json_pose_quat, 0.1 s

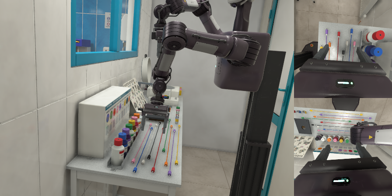R 445 21 516, -2 -4 -100, -15 99 -4, 84. L 423 204 169, 1 42 -91, 100 -1 1, 91. Base. Camera 330 1217 555, 13 -97 -22, -99 -15 8
{"right": {"position": [0.445, 0.021, 0.516], "rotation": [0.013, 0.073, -0.997, 0.021], "gripper": 0.084}, "left": {"position": [0.423, 0.204, 0.169], "rotation": [0.149, -0.694, -0.687, -0.157], "gripper": 0.091}, "base": [0.000, 0.000, 0.000]}

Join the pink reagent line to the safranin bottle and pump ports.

{"right": {"position": [0.449, -0.011, 0.474], "rotation": [0.026, 0.143, -0.989, 0.037], "gripper": 0.051}, "left": {"position": [0.434, 0.202, 0.165], "rotation": [0.144, -0.692, -0.688, -0.163], "gripper": 0.059}}
